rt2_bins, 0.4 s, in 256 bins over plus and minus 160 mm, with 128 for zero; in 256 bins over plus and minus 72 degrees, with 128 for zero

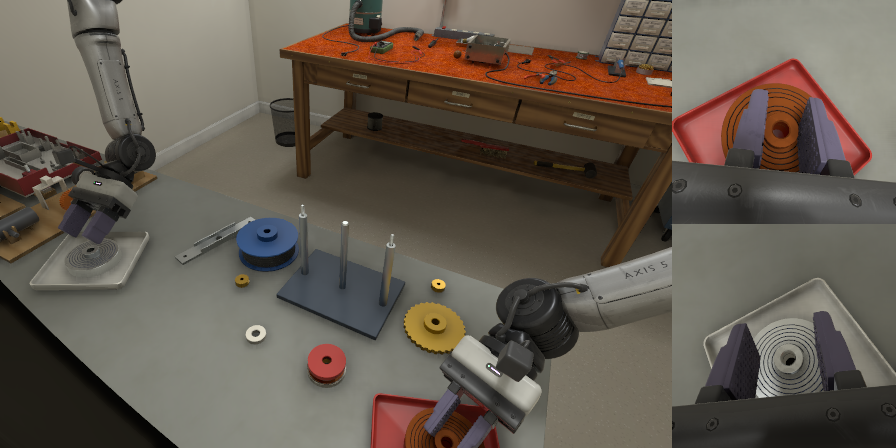R 353 -388 74, 83 30 -47, 34 -94 0, 45. L 248 293 76, 87 -12 -47, -14 -99 0, 27. Base. Camera 494 321 531, -62 -50 -61, -64 77 2

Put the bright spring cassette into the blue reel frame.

0 129 129 110 128 128 128 132 128 125 108 128 128 128 252 128 128 128
